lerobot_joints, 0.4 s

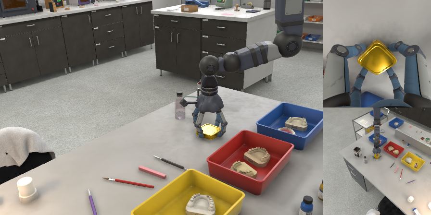R joints 46 -12 96 1 -84 132, 150 -161 17, 0 0 -100, -100 0 0, 79, tips 0 -47 147, 48 0 147, 0 48 147, -48 0 147. Torso joints 594. Camera 1025 466 600, -64 -64 -41, -69 72 -5
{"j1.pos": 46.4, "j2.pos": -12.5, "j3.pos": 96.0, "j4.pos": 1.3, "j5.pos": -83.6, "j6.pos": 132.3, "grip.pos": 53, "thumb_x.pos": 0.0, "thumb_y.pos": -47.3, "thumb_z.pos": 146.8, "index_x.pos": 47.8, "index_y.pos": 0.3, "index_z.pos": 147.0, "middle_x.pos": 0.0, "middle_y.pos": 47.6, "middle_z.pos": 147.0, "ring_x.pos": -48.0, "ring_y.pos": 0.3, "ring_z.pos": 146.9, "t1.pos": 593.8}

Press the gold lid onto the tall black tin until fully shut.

{"j1.pos": 47.6, "j2.pos": -13.4, "j3.pos": 101.4, "j4.pos": 3.5, "j5.pos": -88.2, "j6.pos": 131.4, "grip.pos": 40, "thumb_x.pos": 0.0, "thumb_y.pos": -19.0, "thumb_z.pos": 137.6, "index_x.pos": 3.3, "index_y.pos": -0.4, "index_z.pos": 129.2, "middle_x.pos": 0.0, "middle_y.pos": 2.0, "middle_z.pos": 128.2, "ring_x.pos": -3.5, "ring_y.pos": -0.5, "ring_z.pos": 129.1, "t1.pos": 593.8}
